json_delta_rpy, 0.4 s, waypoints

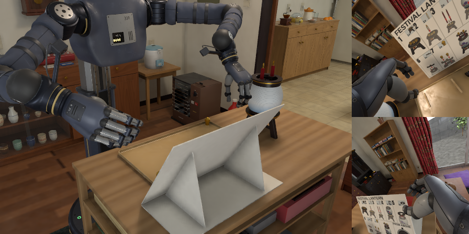R 655 -381 326, 18 86 -48, 98 -20 1, 34, tips 15 23 125, 21 71 125, 4 71 125, -12 72 122, -28 74 109. L 575 136 207, -4 -1 -100, -99 13 4, 37, tips 15 -20 124, 24 -72 125, 7 -73 125, -10 -40 66, -22 -39 59. Base. Camera 1157 -755 618, -64 65 -41, 71 70 1

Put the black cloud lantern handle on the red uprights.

{"right": {"position": {"x": 0.0, "y": 0.1, "z": -0.3}, "grip": 0.36, "thumb": {"thumb_x": 0.1, "thumb_y": -0.3, "thumb_z": 0.1}, "index": {"index_x": 0.0, "index_y": 0.1, "index_z": 0.0}, "middle": {"middle_x": 0.0, "middle_y": -0.6, "middle_z": 0.1}, "ring": {"ring_x": 0.0, "ring_y": -0.2, "ring_z": 0.0}, "little": {"little_x": 0.1, "little_y": -0.2, "little_z": 0.0}}, "left": {"position": {"x": -30.2, "y": -149.6, "z": -58.8}, "rotation": {"roll": 0.2, "pitch": -1.3, "yaw": -0.2}, "grip": 0.38, "thumb": {"thumb_x": 0.1, "thumb_y": -0.7, "thumb_z": -0.3}, "index": {"index_x": 0.0, "index_y": 0.1, "index_z": 0.0}, "middle": {"middle_x": -0.1, "middle_y": 0.2, "middle_z": -0.2}, "ring": {"ring_x": 0.0, "ring_y": -0.2, "ring_z": -0.1}, "little": {"little_x": 0.5, "little_y": 0.2, "little_z": 0.0}}, "base": {"forward": 0.0, "left": -0.1, "turn_left": 0.0}}
